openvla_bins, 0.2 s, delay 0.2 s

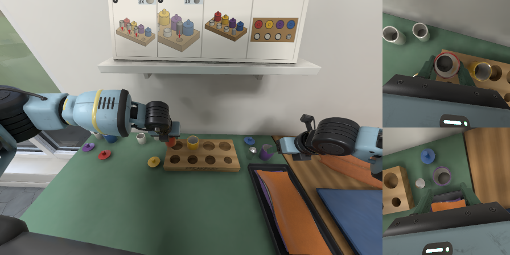R 349 94 502, 2 35 94, 100 2 -3, 66. L -97 40 570, 1 35 94, 100 2 -2, 53. Base. Head 8 42. Camera 506, 0 -74 -67

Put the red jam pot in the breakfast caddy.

128 128 128 128 128 128 154 136 130 130 128 128 128 107 128 128 128 128 128
